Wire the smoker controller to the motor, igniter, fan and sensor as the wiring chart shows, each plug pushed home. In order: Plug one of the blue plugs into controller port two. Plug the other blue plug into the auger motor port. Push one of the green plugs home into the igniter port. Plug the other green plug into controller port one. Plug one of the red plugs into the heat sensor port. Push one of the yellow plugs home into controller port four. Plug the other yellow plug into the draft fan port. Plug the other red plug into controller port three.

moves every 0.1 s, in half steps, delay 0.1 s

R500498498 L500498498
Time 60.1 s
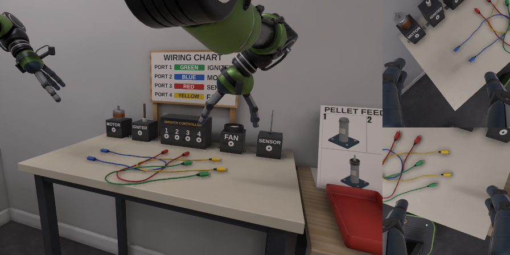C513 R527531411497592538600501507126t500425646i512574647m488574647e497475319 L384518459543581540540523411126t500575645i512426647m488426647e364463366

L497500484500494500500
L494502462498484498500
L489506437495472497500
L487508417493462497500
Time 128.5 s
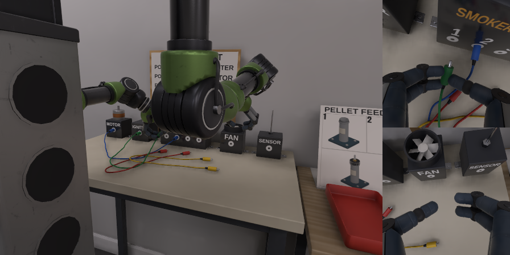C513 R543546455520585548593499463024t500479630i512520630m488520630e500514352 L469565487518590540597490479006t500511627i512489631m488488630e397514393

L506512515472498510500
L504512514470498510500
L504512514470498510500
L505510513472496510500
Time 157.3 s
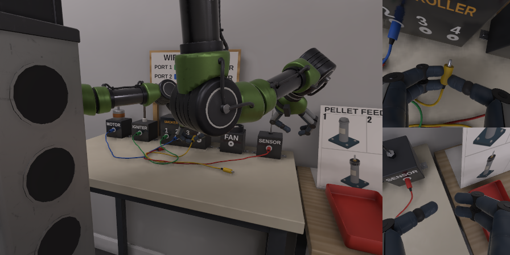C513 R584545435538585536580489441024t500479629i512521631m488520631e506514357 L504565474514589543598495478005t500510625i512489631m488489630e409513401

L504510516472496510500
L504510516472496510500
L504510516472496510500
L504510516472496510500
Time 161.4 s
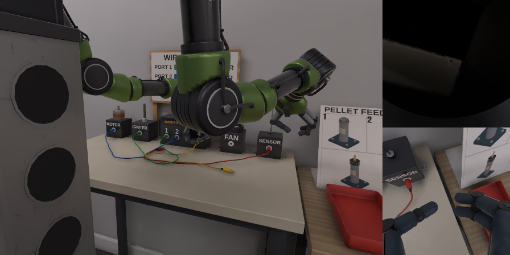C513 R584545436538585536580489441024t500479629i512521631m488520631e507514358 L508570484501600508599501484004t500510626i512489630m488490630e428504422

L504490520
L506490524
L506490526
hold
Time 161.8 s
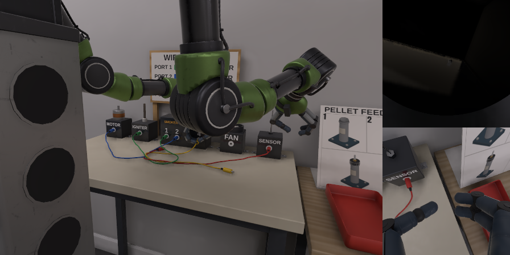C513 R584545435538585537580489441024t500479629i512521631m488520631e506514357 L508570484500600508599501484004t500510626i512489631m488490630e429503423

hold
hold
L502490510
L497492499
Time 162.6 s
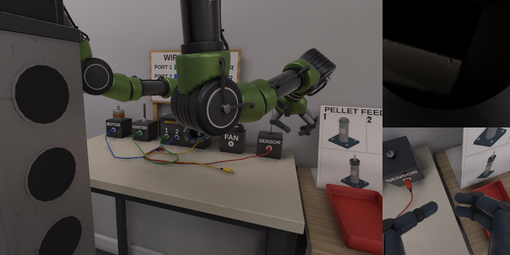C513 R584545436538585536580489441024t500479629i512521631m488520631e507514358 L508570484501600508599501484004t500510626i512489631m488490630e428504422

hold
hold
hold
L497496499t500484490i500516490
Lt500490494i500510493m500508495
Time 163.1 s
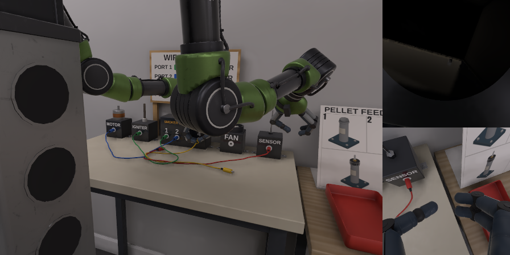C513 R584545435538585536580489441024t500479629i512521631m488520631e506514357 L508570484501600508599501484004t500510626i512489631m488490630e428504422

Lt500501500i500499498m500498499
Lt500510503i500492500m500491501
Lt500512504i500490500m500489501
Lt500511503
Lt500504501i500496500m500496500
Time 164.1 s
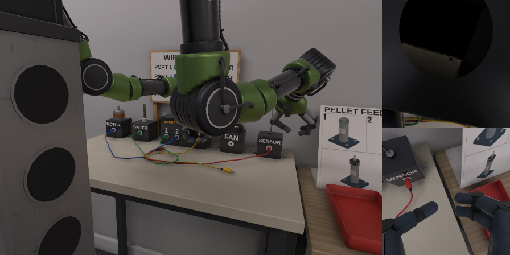C513 R584545435538585536580489441024t500479629i512521631m488520631e506514357 L507568483501600509599501484025t500521630i512480631m488480631e427504421

L484454461523504493500
L485466463532504489500
L487478469536504487500
L488488472540504486500
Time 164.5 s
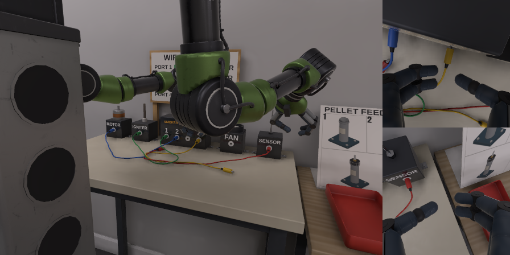C513 R584545435538585536580489441024t500479629i512521631m488520631e506514357 L506561478505598520598499482025t500521630i512480631m488480631e420509413

L490492476540506486500
L489494479534504488500
L491494484527504491500
L494496490
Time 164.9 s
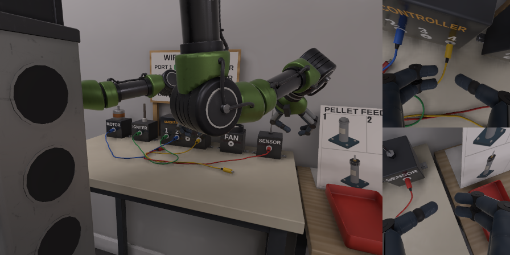C513 R584545435538585536580489441024t500479629i512521631m488520631e506514357 L504559474513591540598495479025t500521630i512480631m488480631e411512403

hold
L497498497504500498500
hold
hold
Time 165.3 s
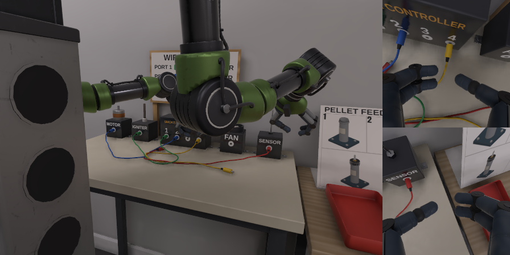C513 R584545435538585536580489441024t500479629i512521631m488520631e506514357 L504559473515588546597495478025t500521630i512480631m488480631e408513401

hold
L500502506491500504500
L503506512483500507500
L506508519475500508500
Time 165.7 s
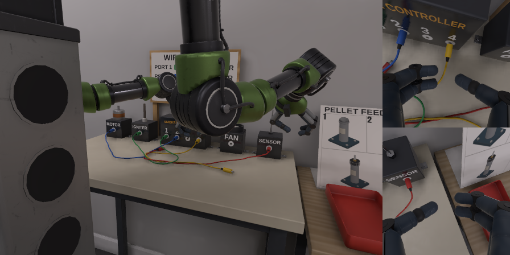C513 R584545435538585536580489441024t500479629i512521631m488520631e506514357 L504559473515588545597495478025t500521630i512480631m488480631e408513401

L506510519473500509500
L507508521472500510500
L507510521472500510500
L507510521472500510500
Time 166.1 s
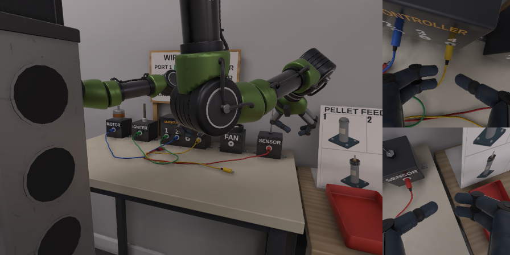C513 R584545435538585536580489441024t500479629i512521631m488520631e506514357 L505561476510594532598497479025t500521630i512480631m488480631e415511407

L507512521472500512500
L506516519476500510500
L506518519478500509500
L503524518483500505500
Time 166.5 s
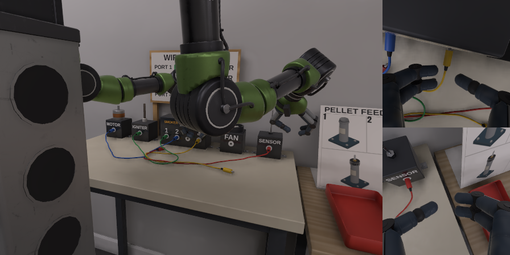C513 R584545435538585536580489441024t500479629i512521631m488520631e506514357 L506563480504598517598499479025t500521630i512480631m488480631e423508416

L502528516
L501530513
L500528511498500501500
L500520506
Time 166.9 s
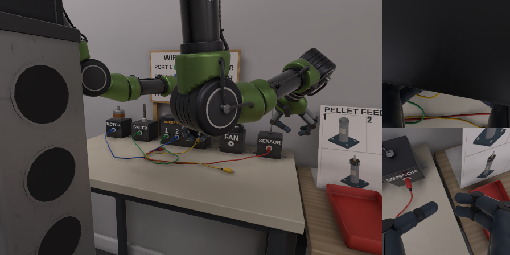C513 R584545435538585536580489441024t500479629i512521631m488520631e506514357 L507568483502600509598500479025t500521630i512480631m488480631e427505421

hold
hold
hold
hold
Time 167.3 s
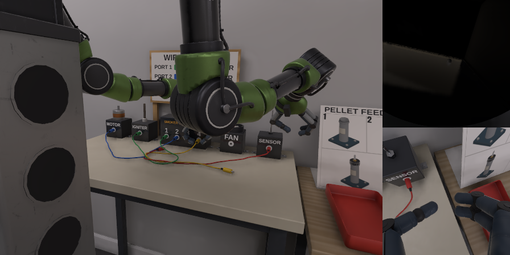C513 R584545435538585536580489441024t500479629i512521631m488520631e506514357 L508571484501600509598500479025t500521630i512480631m488480631e428504422

Lt500495500i500504500m500504500
Li500505500m500505500
Lt500495500i500505500m500505500
Lt500495500i500505500m500505500
Lt500495500i500505500m500505500
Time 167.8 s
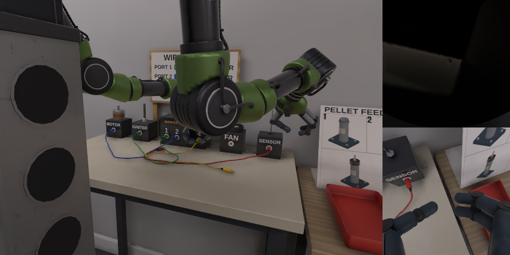C513 R584545435538585536580489441024t500479629i512521631m488520631e506514357 L508571483502600509598500479015t500516630i512484631m488484631e428504422

Lt500495500i500505500m500505500
Lt500499500i500500499m500505500
Lt500496497i500503498m500503498
Lt500488492i500509495m500508495
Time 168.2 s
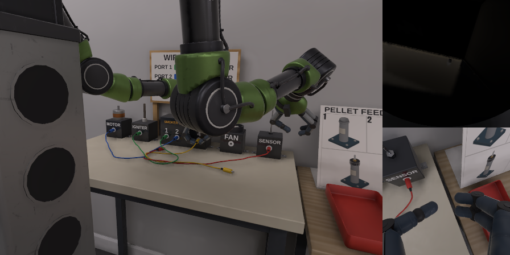C513 R584545435538585536580489441024t500479629i512521631m488520631e506514357 L507571483502600509598500479010t500514630i512486631m488488631e428504422

Lt500481485i500516491m500514491
Lt500480484i500517490m500515490
Lt500481485m500515491
hold
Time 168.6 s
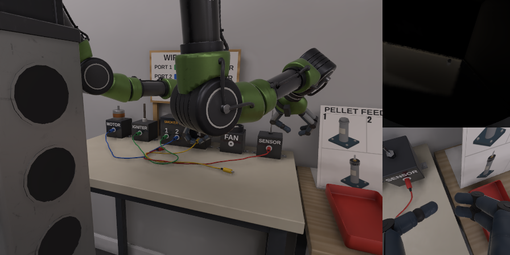C513 R584545435538585536580489441024t500479629i512521631m488520631e506514357 L508571483501600509598500479006t500511628i512488630m488489629e428504422

Li500516491
L497496499
hold
L498496501
L500496504
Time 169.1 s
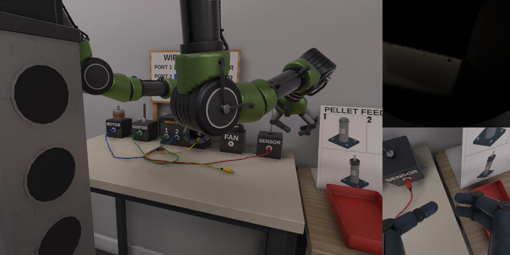C513 R584545435538585536580489441024t500479629i512521631m488520631e506514357 L508571483501600509598501479006t500511628i512488630m488489629e428504422

L502496510
L502496516
L505494522
L505494522
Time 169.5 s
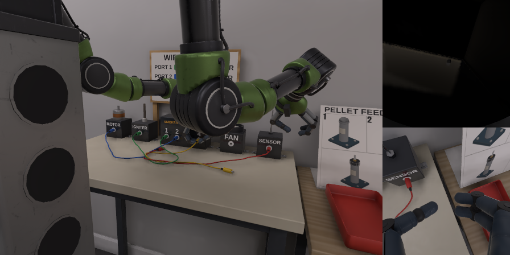C513 R584545435538585537580489441024t500479629i512521631m488520631e506514357 L508571484501600508598501479006t500511627i512488630m488489629e428503423

hold
hold
hold
hold
L500494506
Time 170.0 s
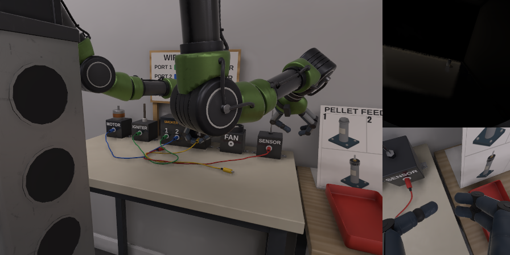C513 R584545435538585537580489441024t500479629i512521631m488520631e507514357 L508571485501600509598501478006t500511627i512488630m488489630e429503424

L497494499
L496494495
L495496493
hold
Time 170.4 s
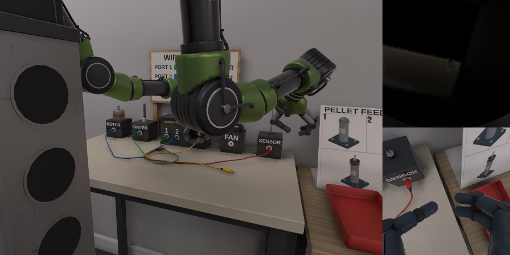C513 R584545435538585536580489441024t500479629i512521631m488520631e507514358 L508571485501600509598500479006t500511627i512488630m488489630e428503423

hold
hold
Lt500484489i500514492m500513493
Lt500494495i500506496m500504497
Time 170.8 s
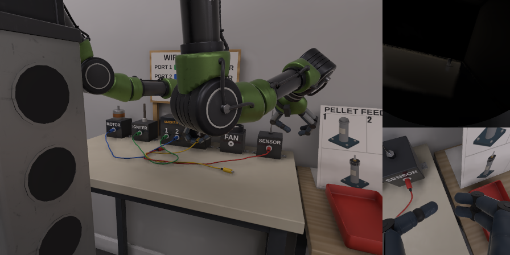C513 R584545435538585536580489441024t500479629i512521631m488520631e506514358 L508571484501600509598500479006t500511627i512488630m488489630e428503423

Lt500506500i500496499m500495500
Lt500510502i500492500m500491501
L498498494t500510502i500492500m500490501
Lt500507502i500494501m500494501
Lt500502501i500498501
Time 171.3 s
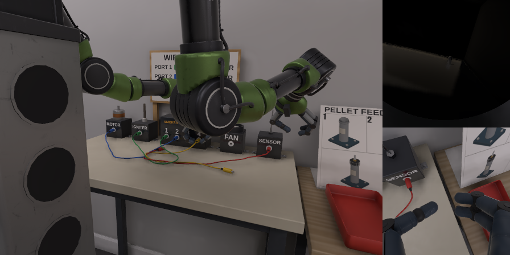C513 R584545435538585536580489441024t500479629i512521631m488520631e506514357 L508570484502600509598500479023t500521629i512481630m488481630e428504423

hold
L495486493
L490466482
L488452470507500497500
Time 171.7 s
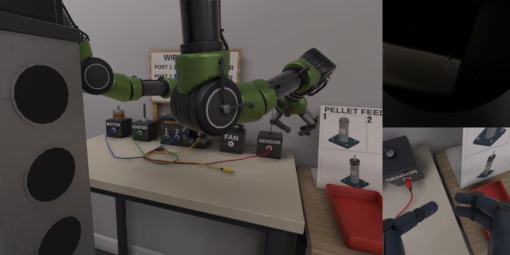C513 R584545435538585536580489441024t500479629i512521631m488520631e506514357 L508570483502600509598500479025t500521630i512480631m488480630e428504422

L486448462517500493500
L484458461528500490500
L485468465536500487500
L486480471540500486500
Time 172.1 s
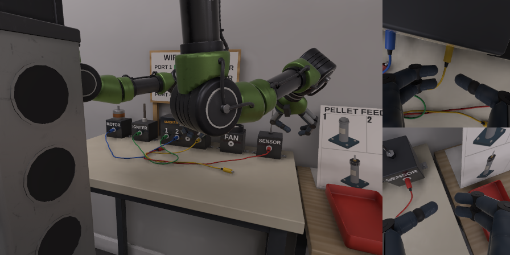C513 R584545435538585536580489441024t500479629i512521631m488520631e506514357 L506562478505598519598499479025t500521630i512480631m488480630e422508415

L487486473540500486500
L488490477536500487500
L490490480530500488500
L493492488520500492500
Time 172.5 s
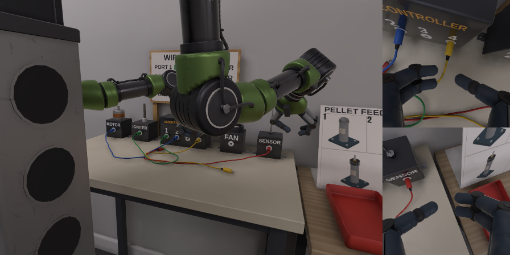C513 R584545435538585536580489441024t500479629i512521631m488520631e506514357 L504560474513591540598496478025t500521630i512480631m488480630e412512404

L496496491513502495500
hold
L497500499502500499500
hold
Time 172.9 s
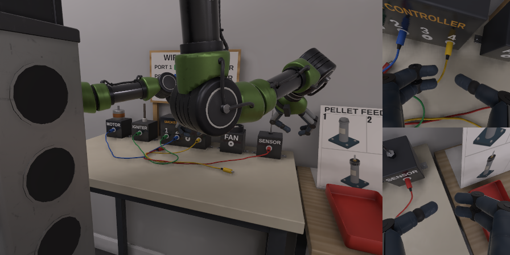C513 R584545435538585536580489441024t500479629i512521631m488520631e506514357 L504559473516587546597495477025t500521630i512480631m488480630e408513400

L497498499
hold
L498498496500502500500
L501496491500510500500
L503492481503522501500
L508488473503532501500
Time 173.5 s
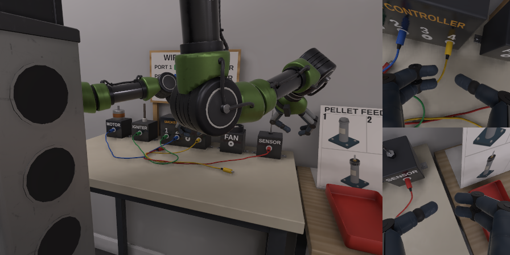C513 R584545435538585536580489441024t500479629i512521631m488520631e506514357 L504559473516587546597495476025t500521630i512480631m488480630e408513400

L510484466503540501500
L510482461503546501500
L511482459503548501500
L512482460503548501500
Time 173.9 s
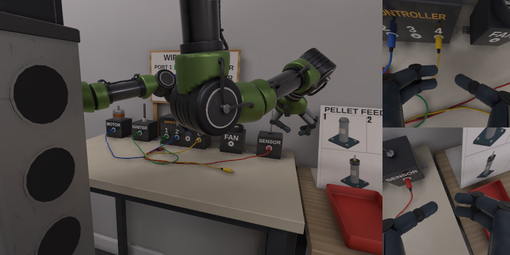C513 R584545435538585536580489441024t500479629i512521631m488520631e506514357 L506557468524587543590496456025t500521630i512480631m488480630e407513400

L512484460503548503500
L514486460503548503500
L513488458503548503500
L513492458505548502500
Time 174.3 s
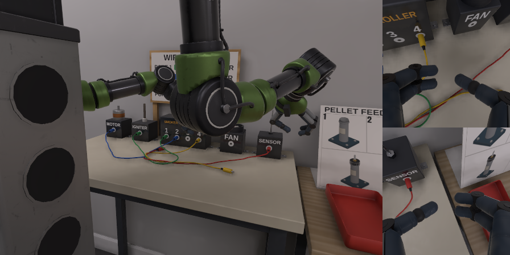C513 R584545435538585536580489441024t500479629i512521631m488520631e506514357 L508554461534586537575499433025t500521630i512480631m488480630e407513400

L513494458506548504500
L513498458508548503500
L513502458510548504500
L513508458510548504500
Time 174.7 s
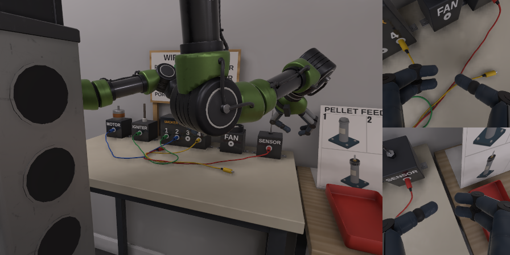C513 R584545435538585536580489441024t500479629i512521631m488520631e506514357 L511553454542586530553503416025t500521630i512480631m488480630e409513401

L515512457512546504500
L515516457515546505500
L514520455517546504500
L514524455517544504500
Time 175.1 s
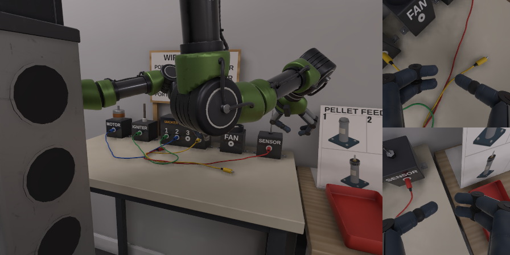C513 R584545435538585536580489441024t500479629i512521631m488520631e506514357 L514555447547585524529511405025t500521630i512480631m488480630e411513402

L514526455517544504500
L514528455519544503500
L514530455519544505500
L512532456521544504500
